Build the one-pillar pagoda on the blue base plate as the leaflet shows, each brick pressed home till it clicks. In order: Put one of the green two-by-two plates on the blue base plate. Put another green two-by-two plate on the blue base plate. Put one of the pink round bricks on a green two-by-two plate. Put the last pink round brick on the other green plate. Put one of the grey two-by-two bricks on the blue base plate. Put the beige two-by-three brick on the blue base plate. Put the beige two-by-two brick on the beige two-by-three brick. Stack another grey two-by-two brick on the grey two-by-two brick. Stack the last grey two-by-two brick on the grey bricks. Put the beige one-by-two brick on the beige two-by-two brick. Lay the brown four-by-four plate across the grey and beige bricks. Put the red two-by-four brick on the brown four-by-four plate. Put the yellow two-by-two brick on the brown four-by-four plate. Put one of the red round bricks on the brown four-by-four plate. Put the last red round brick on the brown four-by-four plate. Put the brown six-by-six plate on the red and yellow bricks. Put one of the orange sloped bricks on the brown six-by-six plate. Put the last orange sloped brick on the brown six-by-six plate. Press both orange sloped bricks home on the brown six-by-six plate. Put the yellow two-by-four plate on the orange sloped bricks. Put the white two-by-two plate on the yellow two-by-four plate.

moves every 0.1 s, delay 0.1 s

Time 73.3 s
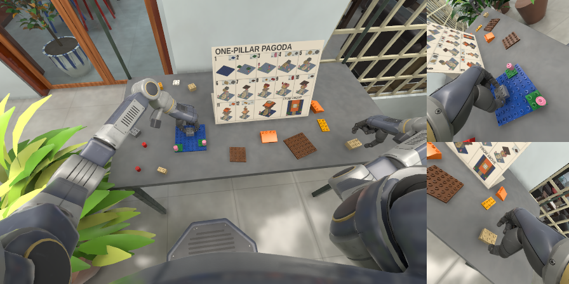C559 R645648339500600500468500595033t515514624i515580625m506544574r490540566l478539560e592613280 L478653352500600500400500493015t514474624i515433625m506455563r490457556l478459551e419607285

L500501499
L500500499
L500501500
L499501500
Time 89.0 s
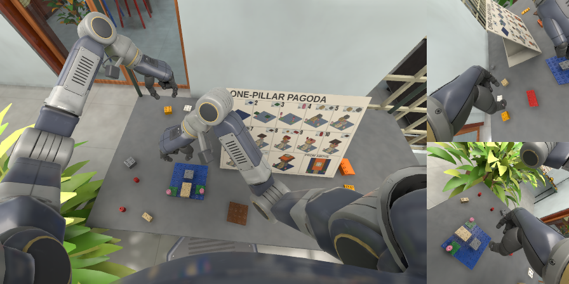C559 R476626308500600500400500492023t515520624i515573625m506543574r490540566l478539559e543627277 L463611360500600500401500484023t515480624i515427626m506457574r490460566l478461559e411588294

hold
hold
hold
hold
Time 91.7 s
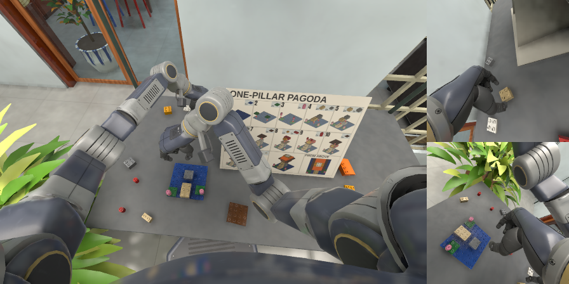C559 R476626308500600499400500492023t515520624i515573625m506543574r490540566l478539559e543626276 L492651374500600500405500469028t514483624i515423626m506457574r490460566l478461559e434596299

L500512500t500496500i500506500
L500509499i500506500
L501505499t500497500i500506500
L501502499t500496500i500506500
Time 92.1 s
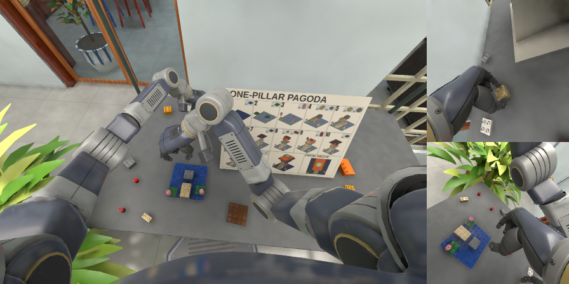C559 R476626308500600499400500492023t515520624i515573625m506543574r490540566l478539559e543626276 L492656374500600500405500468020t515478624i515430626m506457574r490460566l478461559e436598298

Li500506500
Lt500501500i500502499
Lt501492498i502510497m500500499r500500499l501500499
Lt502483496i503517495m500500497r500500497l501499497
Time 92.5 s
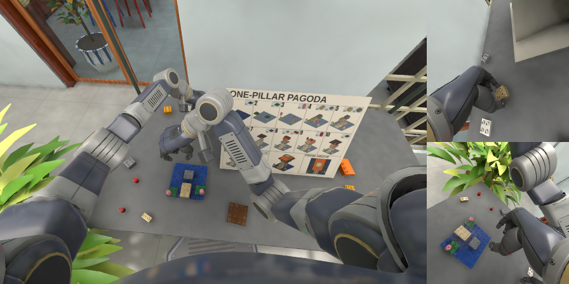C559 R476626308500600499400500492023t515520624i515573625m506543574r490540566l478539559e543626276 L492656374500600500405500468018t515478624i515434626m506457574r490460566l478461559e436598298

Lt502476493i503522492
Li503521493m500500497r500500497l501500497
Lt502476493m500500497r500500497l500500498
Li504522493m500500497l500500498
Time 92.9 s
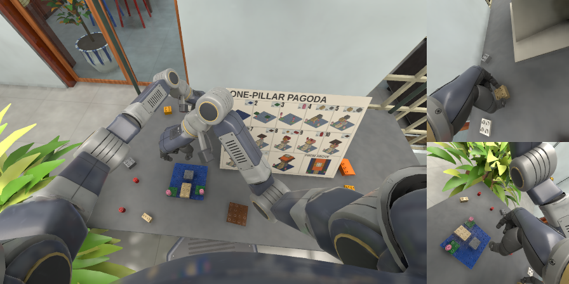C559 R476626308500600499400500492023t515520624i515573625m506543574r490540566l478539559e543626276 L492656374500600500405500468015t515476624i515435625m507457570r490460562l479461556e436598298

Li504522492m500500497r500500497l500500498
hold
Lt503478494m500500497r500499497l500499498
R500499499 L500498499
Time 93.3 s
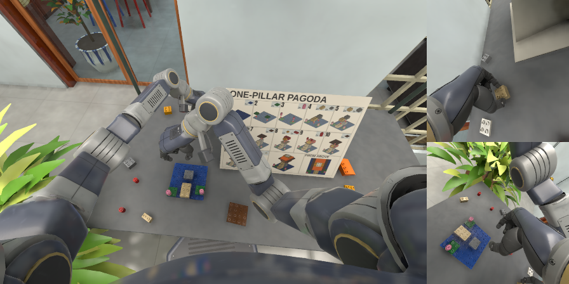C559 R476626308500600499400500492023t515520624i515573625m506543574r490540566l478539559e543626276 L492656374500600500405500468015t514476624i516435625m507456567r490460559l479461554e436598298

R500494497500501500500 L500493499m500500497l500499498
R500490494500503500500 L500487496m500499498r499499498
R499496487500507500500 L500481484500502500500
R497507479500511500500 L500477469500505500500
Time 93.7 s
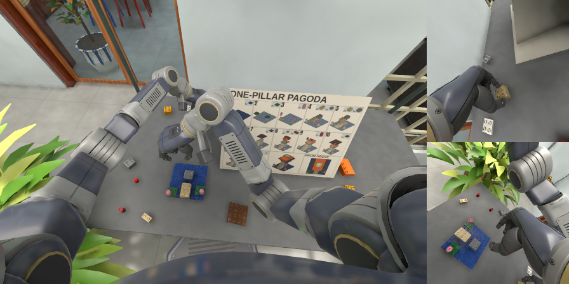C559 R475624305500600499400500497023t515520624i515573625m506543574r490540566l478539559e542627275 L492651371500600500405500469016t515476624i516435625m507456563r490458556l478459551e433599297

R497522470500516500500 L499479453500507500500m500499499r500499499l500499499e472516478
R500532464500517500500 L499483442500508500500e472519472
R513535463501507500500 L498487437500509500500e476521469
R527533467501496500500 L496490437499510500500e481520467
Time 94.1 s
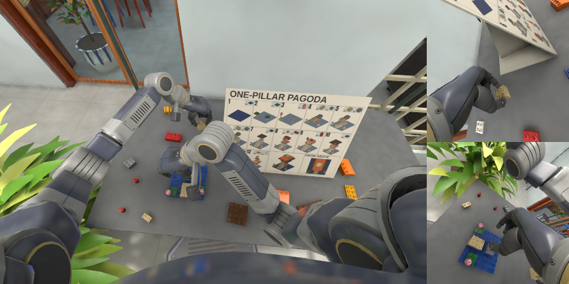C559 R476635293500600499401500516023t515520624i515573625m506543574r490540566l478539559e548631262 L491644352500600501402500479016t515476624i516435625m507455563r490458556l478458551e424605289

R537523477500485500500 L494494438499510500500e484520466
R542513485500478500500 L492496439499510500500e487519464
R548511486500481500500 L489498440499510500500e491519461
R552513481499490500500 L487500440499510500500e494518458
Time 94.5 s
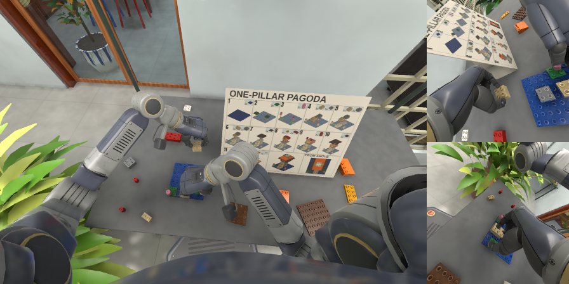C559 R495644283500600500400500491023t515520624i515573625m506543574r490540566l478539559e560631236 L487642322500600501400500495016t515476624i516435625m507455563r490457556l478458550e415616268

R552515475499503500500 L486502439499510501500t504477493
R548516472500514499500 L485505441499510501500
R539514475500517499500 L487509451498508501500
R529510481500514499500 L490512465499506500500
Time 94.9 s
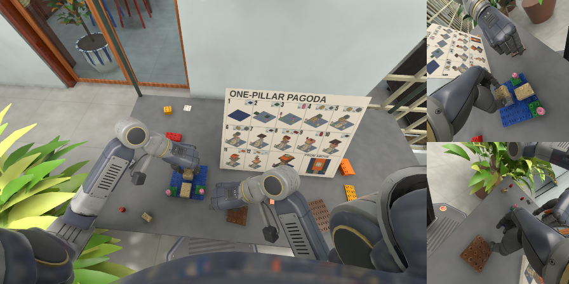C559 R513650274500600499400500503023t515520624i515573625m506543574r490540566l478539559e564622213 L481643301500600501400500507016t516476624i516435625m507455563r490457556l478458550e415623252

R515506490500508499500 L494512482499504500500
R505502497 L498510494
L499506499
R500500500500500500500
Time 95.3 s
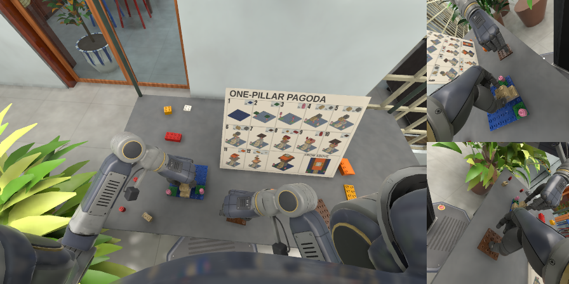C559 R519652271500600500401500513023t515520624i515573625m506543574r490540566l478539559e565612199 L479647294500600500401500511016t516476624i516435625m507455563r490457556l478458550e418626241

hold
hold
hold
R500500499
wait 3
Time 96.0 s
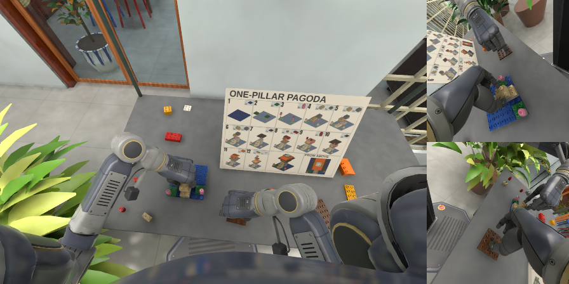C559 R519652271500600500401500513023t515520624i515573625m506543574r490540566l478539559e565612199 L479648294500600500401500511016t516476624i516435625m507455563r490457556l478458550e418626241

hold
hold
R500501500
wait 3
L501502500501501501500
L502504501502501501500
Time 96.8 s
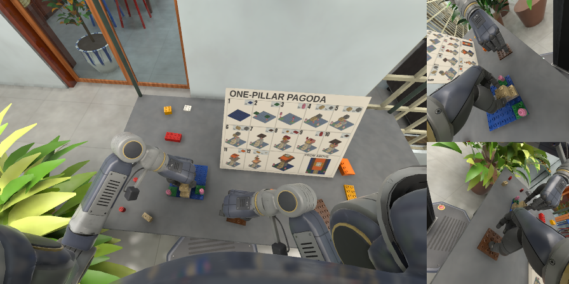C559 R519653271500600500401500513023t515520624i515573625m506543574r490540566l478539559e565612199 L479648294500600500401500512016t516476624i516435625m507455563r490457556l478458550e418626241

L501504500
L500502500
L501501500
Lt501477493
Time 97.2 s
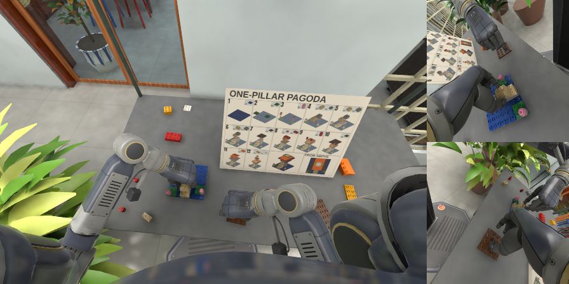C559 R519653271500600500401500513023t515520624i515573625m506543574r490540566l478539559e565612199 L480649295499600502401499512016t517476624i516435625m507455563r490457556l478458550e418626240

hold
L500500501
L498500500
hold
